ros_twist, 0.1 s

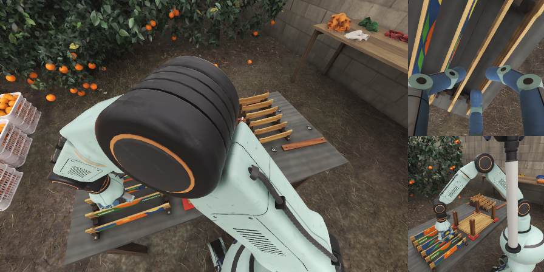R 306 407 140, 6 -1 -100, -100 5 -6, 31, tips 0 -24 147, 21 12 146, -20 12 147. Base. Head -18 52. Camera 44 187 721, 59 -20 -79, -32 -95 0

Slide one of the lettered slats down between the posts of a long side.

twist: {linear: {x: 0.002, y: 0.013, z: -0.094}, angular: {x: 0.01, y: 0.00, z: 0.09}}
gripper: {position: 0.032}
thumb: {thumb_x: 0.000, thumb_y: 0.000, thumb_z: 0.000}
index: {index_x: 0.000, index_y: 0.000, index_z: 0.000}
middle: {middle_x: 0.000, middle_y: 0.000, middle_z: 0.000}
cmd_vel: {linear: {x: 0.000, y: 0.000}, angular: {z: 0.00}}
head: {pan: 0.00, tilt: 0.00}
